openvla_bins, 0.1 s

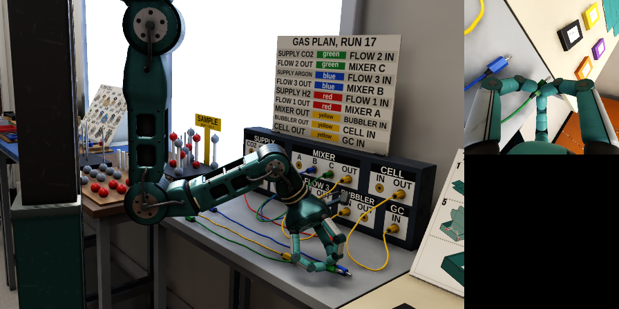R 198 228 895, 37 87 -32, -45 -14 -88, 10, tips 0 -17 137, 6 4 132, -14 8 137. Base. Camera 456, 3 -97 -22

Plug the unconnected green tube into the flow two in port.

131 115 137 132 110 123 0 128 129 128 128 128 128 128 128 128 128 128 128
